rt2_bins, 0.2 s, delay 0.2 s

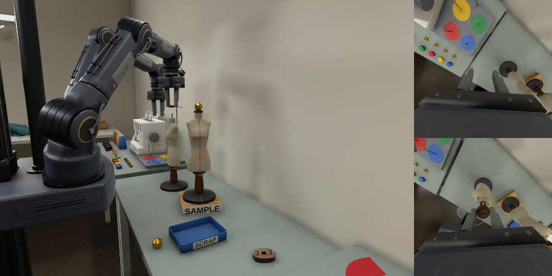R 465 136 389, 0 0 -100, 64 -77 -1, 31. L 473 368 332, 0 0 -100, 49 -87 0, 44. Base. Camera 71 -928 429, 47 87 -17, 88 -47 0

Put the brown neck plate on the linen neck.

0 128 129 121 128 128 128 199 128 128 128 128 128 128 154 128 128 128
